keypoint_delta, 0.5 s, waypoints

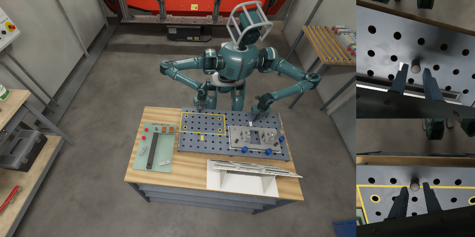R 141 1017 798, 0 100 0, 99 0 14, 30. L 532 1018 704, 0 100 0, 99 0 -10, 30. Base. Camera 1915, -2 82 57, 100 3 0

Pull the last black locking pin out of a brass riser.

R580466400503499523498499477 L540389393498499518502499478
